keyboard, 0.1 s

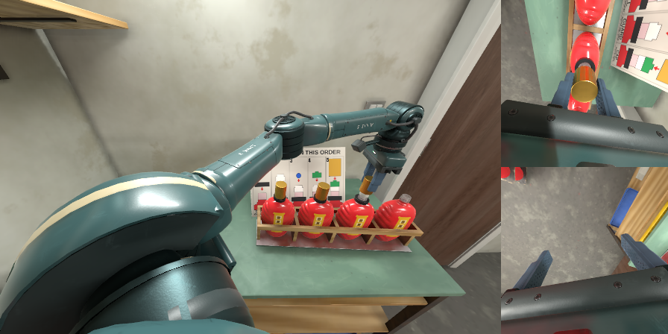R 455 244 -142, 0 100 0, -56 0 83, 110. L 370 322 412, 0 100 0, 14 0 99, 35. Base. Head 56 32. Camera 588, 0 54 84, 100 0 0

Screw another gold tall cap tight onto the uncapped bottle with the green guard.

L> f3 x4
